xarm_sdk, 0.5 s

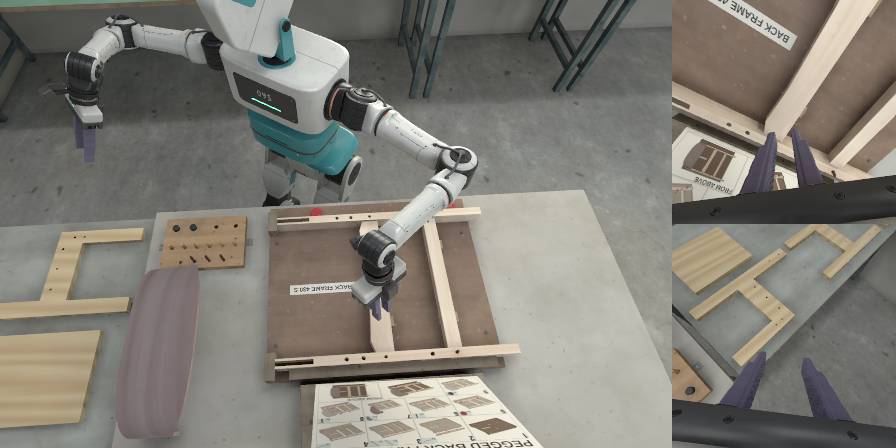R 495 -418 1057, 47 -17 -87, -34 -94 0, 54. L 450 538 976, 12 22 -97, -95 32 -5, 22. Base. Camera 731 573 1911, -41 -25 -88, -51 86 0
right.set_servo_cartesian([494.7, -417.8, 1057.0, 179.8, -30.1, -20.0])
right.set_gripper_position(361)
left.set_servo_cartesian([450.3, 537.7, 975.8, -177.0, 14.2, -107.8])
left.set_gripper_position(148)
base.move(0.0, 0.0, 0.0)

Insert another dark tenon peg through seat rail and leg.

right.set_servo_cartesian([494.7, -417.9, 1056.9, 179.8, -30.1, -20.0])
left.set_servo_cartesian([469.6, 397.3, 986.2, -174.9, 9.2, -97.2])
base.move(0.0, -0.1, 0.0)
